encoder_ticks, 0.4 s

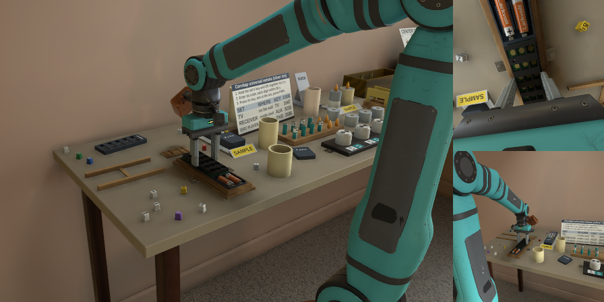R joints -26 -8 126 0 62 7, 481 202 37, 0 0 -100, -32 95 0, 50. Camera -440 479 470, 86 -31 -39, -33 -94 3
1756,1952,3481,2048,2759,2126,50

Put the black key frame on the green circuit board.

1756,1950,3478,2047,2764,2129,45
